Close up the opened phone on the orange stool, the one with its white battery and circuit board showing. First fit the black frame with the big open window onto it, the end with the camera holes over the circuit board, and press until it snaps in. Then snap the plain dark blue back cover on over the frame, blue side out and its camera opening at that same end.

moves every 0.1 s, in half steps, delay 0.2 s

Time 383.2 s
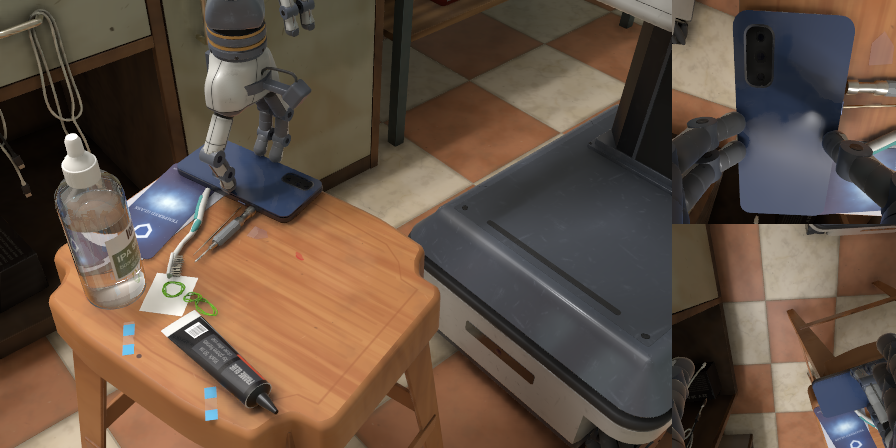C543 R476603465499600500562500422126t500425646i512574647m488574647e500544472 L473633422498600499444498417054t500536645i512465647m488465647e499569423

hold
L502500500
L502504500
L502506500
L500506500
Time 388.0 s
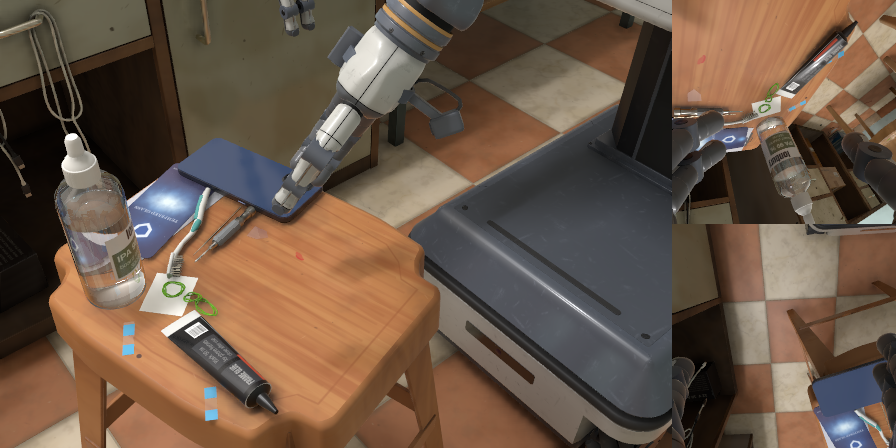C543 R476603465499600500562500422126t500425646i512574647m488574647e500544472 L490604378442578477483461410084t500551645i512450647m488450647e549555401

hold
hold
hold
hold
hold
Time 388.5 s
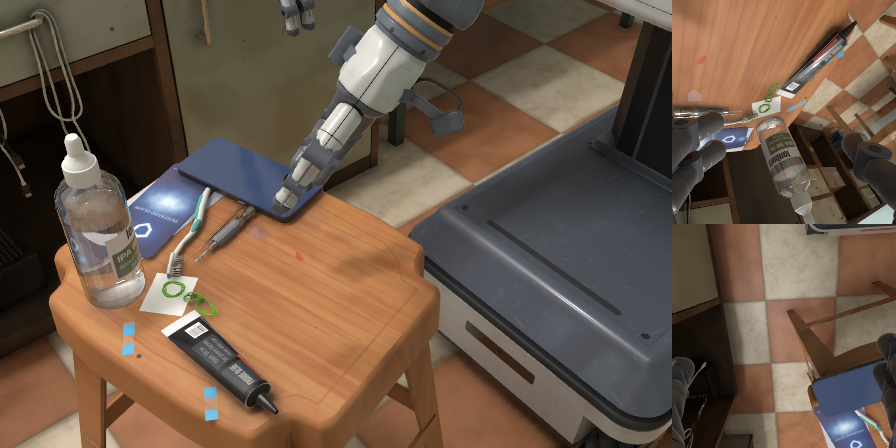C543 R476603465499600500562500422126t500425646i512574647m488574647e500544472 L490604378442578477483461410084t500551645i512450647m488450647e550555401

done
